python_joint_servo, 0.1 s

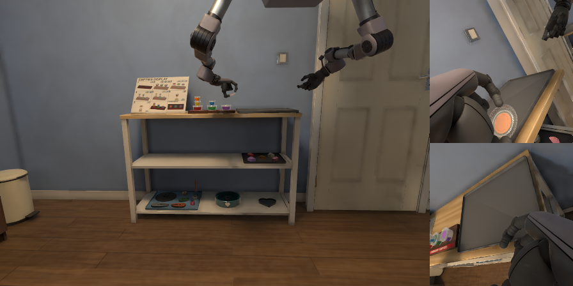R joints -16 22 113 68 -67 48, 362 -174 978, -17 94 -29, 81 -4 -59, 33, tips 15 13 111, 24 80 112, 5 44 74, -11 40 66, -27 37 60. L joints -17 29 104 90 -51 -66, 375 233 921, 19 -46 -87, -60 64 -47, 26, tips 15 -19 109, 23 -75 110, 5 -45 62, -12 -43 56, -28 -40 51. Torso joints 701. Base. Camera -1047 358 913, 98 -1 -20, -1 -100 -2
right.servo_j([-0.273, 0.382, 1.973, 1.185, -1.166, 0.833])
right.gripper.move(0.033)
right.move_thumb(0.015, 0.013, 0.111)
right.move_index(0.024, 0.080, 0.112)
right.move_middle(0.005, 0.044, 0.074)
right.move_ring(-0.011, 0.040, 0.066)
right.move_little(-0.027, 0.037, 0.060)
left.servo_j([-0.294, 0.507, 1.808, 1.577, -0.887, -1.158])
left.gripper.move(0.026)
left.move_thumb(0.015, -0.019, 0.109)
left.move_index(0.023, -0.075, 0.110)
left.move_middle(0.005, -0.045, 0.062)
left.move_ring(-0.012, -0.043, 0.056)
left.move_little(-0.028, -0.040, 0.051)
torso.move(0.701)
base.move(0.000, 0.000, 0.000)

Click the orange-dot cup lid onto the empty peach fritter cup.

right.servo_j([-0.177, 0.339, 1.907, 1.256, -1.191, 0.785])
right.gripper.move(0.034)
right.move_index(0.024, 0.079, 0.113)
right.move_ring(-0.012, 0.040, 0.066)
left.servo_j([-0.243, 0.489, 1.819, 1.704, -0.900, -1.190])
left.gripper.move(0.011)
left.move_thumb(0.018, -0.033, 0.105)
left.move_index(0.023, -0.062, 0.106)
left.move_ring(-0.012, -0.042, 0.056)
